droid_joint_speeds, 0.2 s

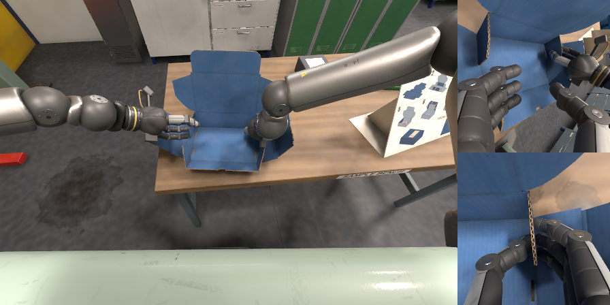R joints 101 23 -124 113 -56 -35 -93, 569 -108 41, 55 -1 -83, -2 -100 0, 0, tips 0 -7 143, 23 7 146, 0 8 147, -23 8 147. L joints 104 67 -123 126 -19 2 -131, 505 118 147, 35 -71 -62, -23 -70 67, 37, tips 0 31 145, 23 -25 147, 0 -24 147, -23 -24 147. Torso joints 697. Base. Head -1 58. Camera 121 1 610, 53 -1 -85, -1 -100 0

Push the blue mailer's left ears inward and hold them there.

[0.00, 0.00, 0.00, 0.00, 0.00, 0.00, 0.00, 1.00, 0.000, 0.000, 0.000, 0.000, 0.000, 0.000, 0.000, 0.000, 0.000, 0.000, 0.000, 0.000, -0.69, 0.28, -0.05, -0.28, 1.03, 1.08, -0.39, 0.73, 0.000, 0.000, 0.000, 0.000, -0.002, 0.002, 0.000, -0.010, 0.002, 0.000, -0.007, 0.002, 0.000, 0.000, 0.000, 0.00, 0.00, 0.00]
